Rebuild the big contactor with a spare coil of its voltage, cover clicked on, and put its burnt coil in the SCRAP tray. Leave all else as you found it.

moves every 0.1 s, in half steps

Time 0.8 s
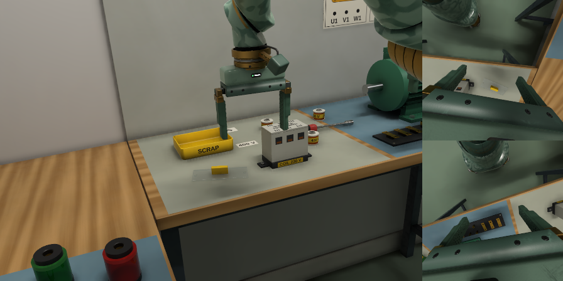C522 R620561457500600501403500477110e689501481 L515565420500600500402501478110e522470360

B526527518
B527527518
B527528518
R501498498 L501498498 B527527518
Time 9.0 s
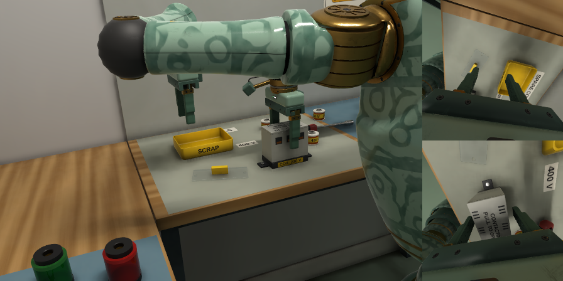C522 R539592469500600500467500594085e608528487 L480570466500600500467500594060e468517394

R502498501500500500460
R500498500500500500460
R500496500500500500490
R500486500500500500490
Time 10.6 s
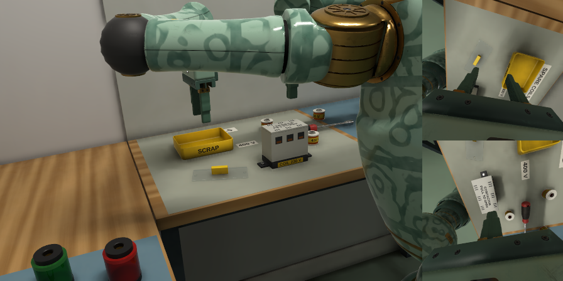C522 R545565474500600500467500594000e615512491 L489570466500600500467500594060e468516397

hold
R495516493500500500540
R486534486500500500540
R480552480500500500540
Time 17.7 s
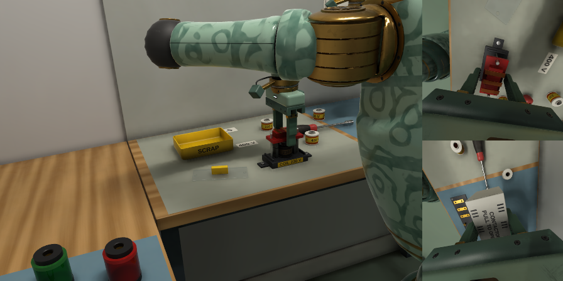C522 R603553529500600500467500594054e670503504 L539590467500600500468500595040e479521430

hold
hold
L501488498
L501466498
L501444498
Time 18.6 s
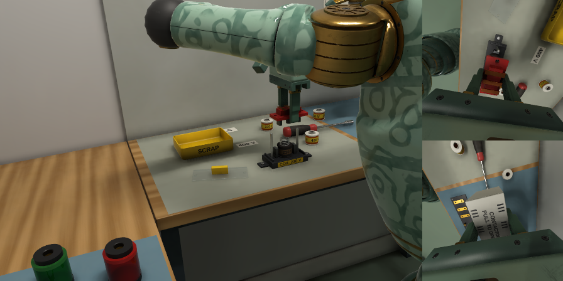C522 R603553529500600500467500594054e670503504 L544575468500600500468500595039e482511432

L599496510
L607512510
L609518510501500498500
L596530507
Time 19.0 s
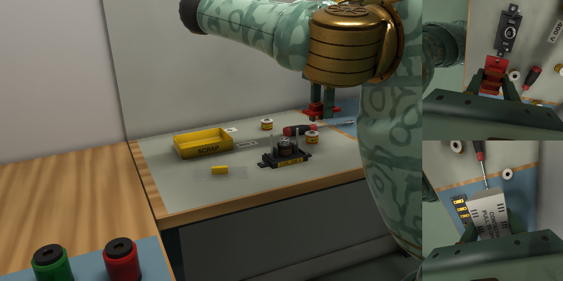C522 R603553529500600500467500594054e670503504 L565576470499600500468500595039e497508449

L573548504
L545562505
L519566502
L506566499
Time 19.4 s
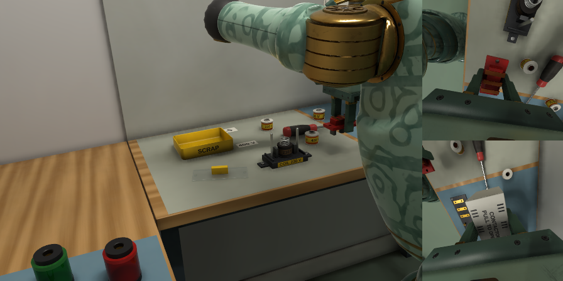C522 R603553529500600500467500594054e670503504 L576588471500600500468500595039e507516457

L500564497
L500556497
L500544497
L500526500
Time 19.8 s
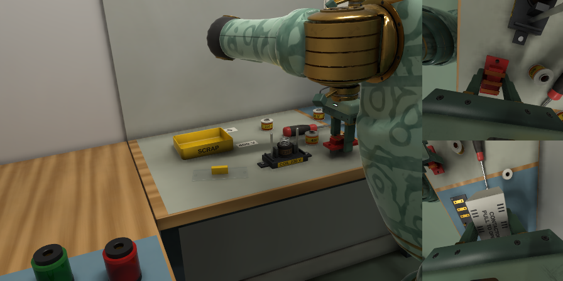C522 R603553529500600500467500594054e670503504 L576600470500600500468500595039e507525458

L500510500502500501500
hold
hold
hold
L500498500
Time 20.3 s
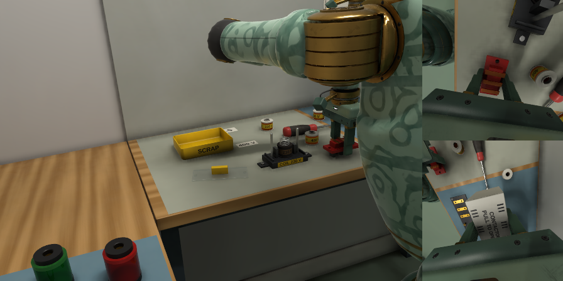C522 R603553529500600500467500594054e670503504 L576601471500600500468500595039e508526458

hold
hold
hold
L501500498500500500512
hold
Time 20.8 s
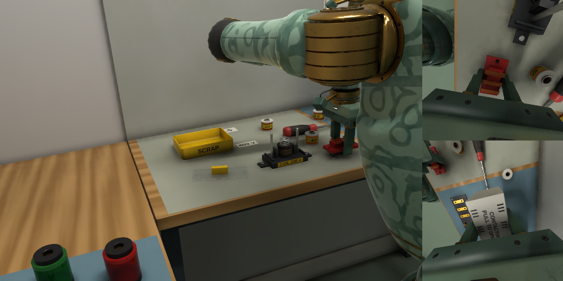C522 R603553529500600500467500594054e670503504 L576601471500600500468500595040e508526458

L500498497
L498482499
L498458499
L501436498
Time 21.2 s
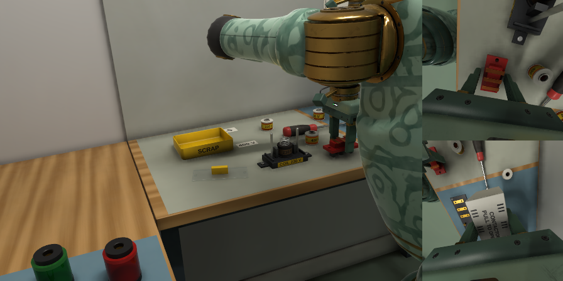C522 R603553529500600500467500594054e670503504 L576597471500600500468500595051e507523458

L501420498
L494414498
L484416498
L455434495
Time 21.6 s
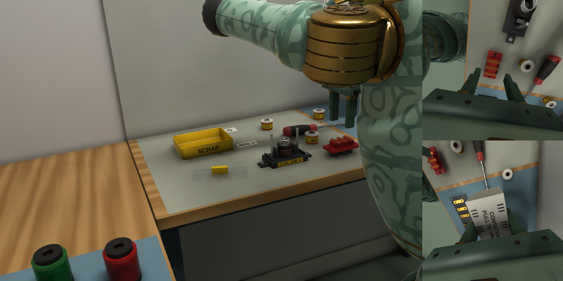C522 R603553529500600500467500594054e670503504 L575583470500600501468499595051e505509455

L422460492
L396484487
L386498486
L393514487
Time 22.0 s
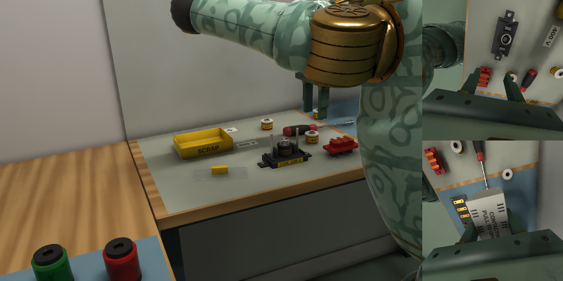C522 R603553529500600500467500594054e670503504 L558575469500600501468499595051e489508441

L402530489
L428546491
L458560495
L484560498
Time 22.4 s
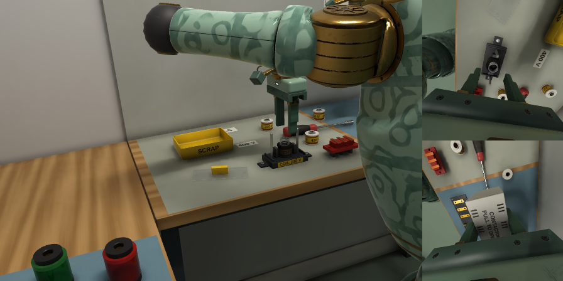C522 R603553529500600500467500594054e670503504 L540584468500600500468500595051e479516430

L497552498
L500532497
hold
hold
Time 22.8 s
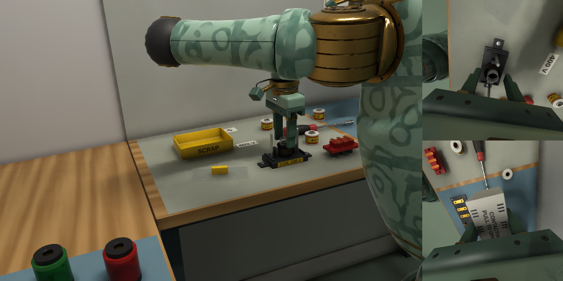C522 R603553529500600500467500594054e670503504 L539591467500600500468500595051e479520430

hold
L500500500500500500468
hold
hold
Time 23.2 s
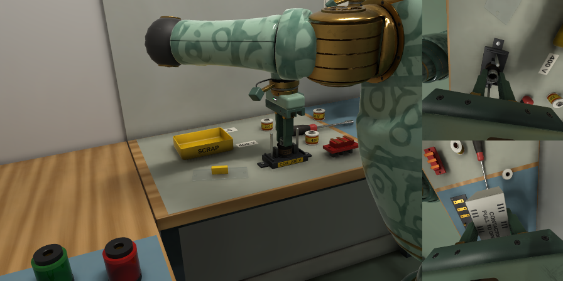C522 R603553529500600500467500594054e670503504 L539592467500600500468500595023e479520430

L501498498
L501492498
L501472498
L500450503
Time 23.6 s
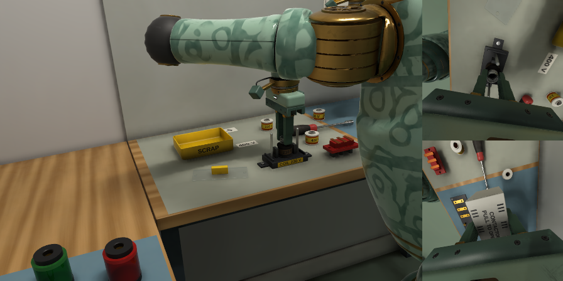C522 R603553529500600500467500594054e670503504 L539589467500600500468500595023e479519430

L499432517
L497436539
L497460569
L494488595
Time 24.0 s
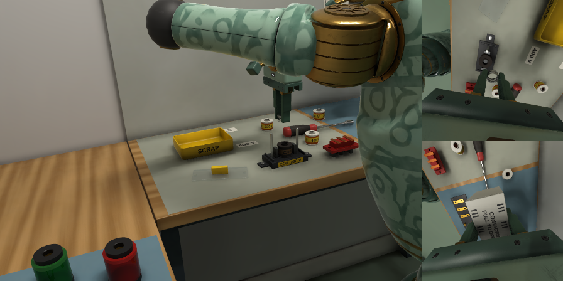C522 R603553529500600500467500594054e670503504 L539578475500600500468500595023e481512433

L493504606
L493508606
L491508608
L493510609
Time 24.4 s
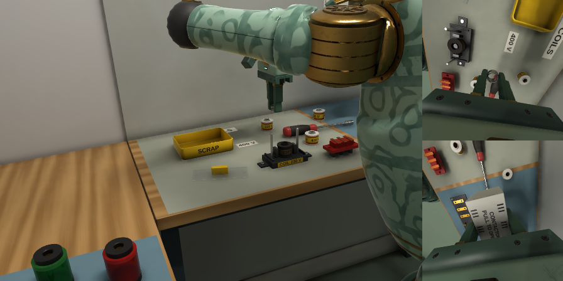C522 R603553529500600500467500594054e670503504 L538579498500600499468501595023e490515444

L492510611
L491514605
L493524596
L495534575
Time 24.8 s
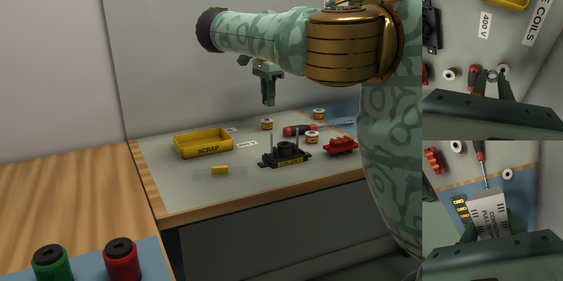C522 R603553529500600500467500594054e670503504 L536582520500600499468501595023e504520455

L495540545
L498538519
L499524504
hold
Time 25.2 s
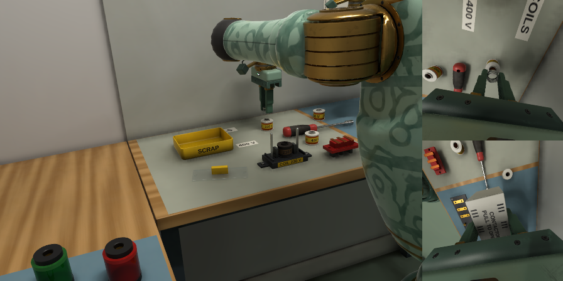C522 R603553529500600500467500594054e670503504 L536589526500600500468500595023e510525459

hold
L500510497
L498522499
L498524499
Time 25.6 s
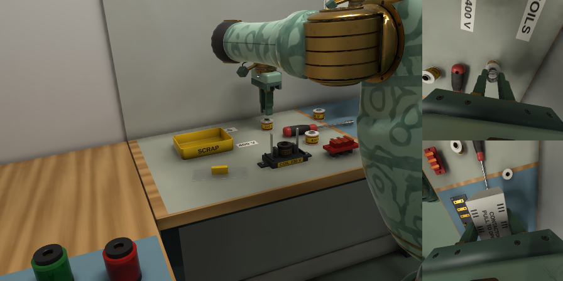C522 R603553529500600500467500594054e670503504 L536591526500600500468500595023e510527459

L501520498
L501516498
L501514498
hold
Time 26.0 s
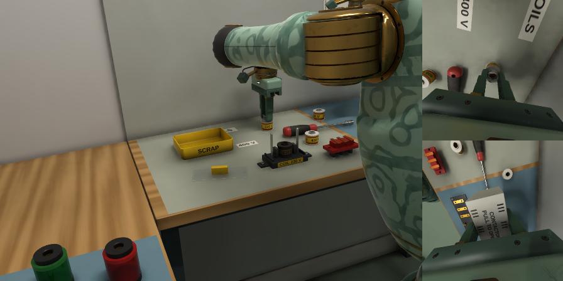C522 R603553529500600500467500594054e670503504 L536595526500600500468500595023e510529459

hold
hold
L498498499500500500529
hold
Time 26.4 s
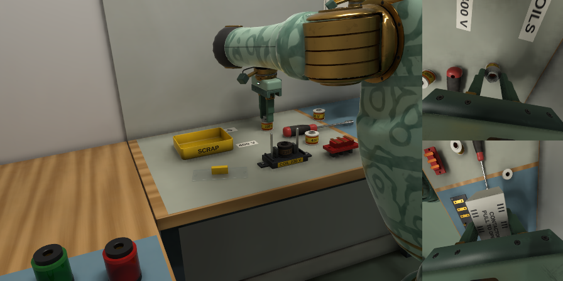C522 R603553529500600500467500594054e670503504 L536595526500600500468500595049e510529459

hold
hold
L501486498
L501462498
L503440487
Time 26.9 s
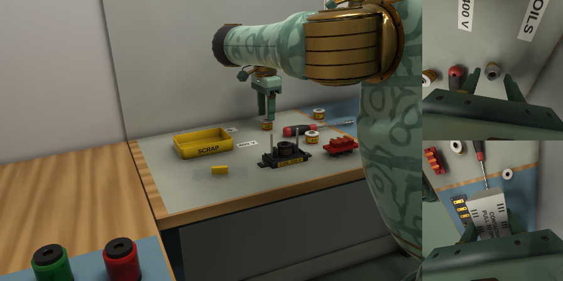C522 R603553529500600500467500594054e670503504 L536592526500600500468500595052e510528459

L504430465
L504438437
L506458408
L508478389
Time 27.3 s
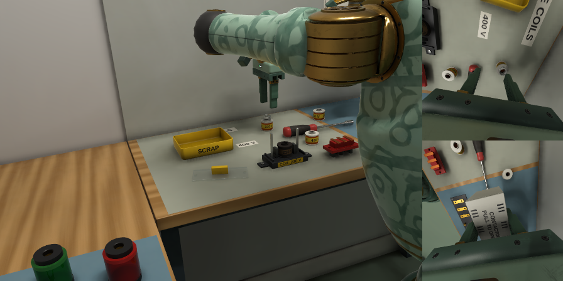C522 R603553529500600500467500594054e670503504 L537581517500600501468499595052e499519452

L509486382
L509488382
L509488382e450472440
L509490382e458476444
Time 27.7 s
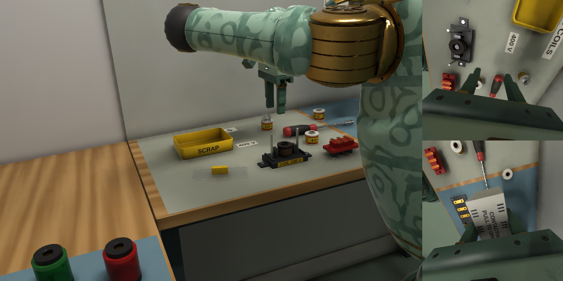C522 R603553529500600500467500594054e670503504 L538578491500600501468498595052e486515440

L509492382
L508512399
L507538424
L504562450
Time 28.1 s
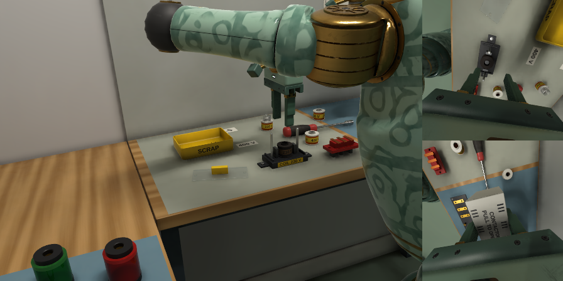C522 R603553529500600500467500594054e670503504 L539580470499600501468499595052e480514430

L501570476
L501564493
L501554498
L501538498
